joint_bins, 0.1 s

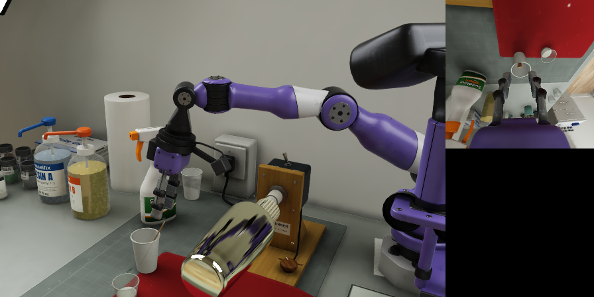R joints -30 53 38 -1 77 22, 422 250 140, 17 10 -98, -16 98 8, 33. Camera 0 804 507, 45 -82 -35, -87 -49 2

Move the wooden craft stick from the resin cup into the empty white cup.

127 136 122 128 129 128 102
